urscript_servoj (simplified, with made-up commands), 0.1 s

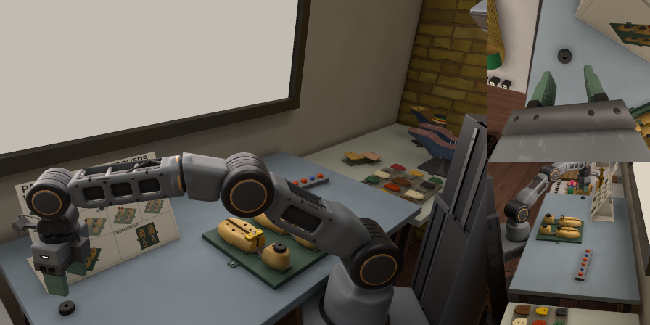R joints -10 52 46 0 82 18, 657 109 77, 0 0 -100, -13 -99 0, 49. Torso joints 327. Base. Camera 306 690 600, 3 -92 -40, -100 -6 5
servoj([-0.1813, 0.9101, 0.8093, -0.0021, 1.4245, 0.3149])
rq_move(122)
set_torso([0.327])
set_base([0.000, 0.000, 0.0000])

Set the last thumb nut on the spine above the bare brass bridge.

servoj([-0.1883, 0.9671, 0.7858, -0.0036, 1.3901, 0.2780])
set_base([0.000, 0.000, 0.0004])
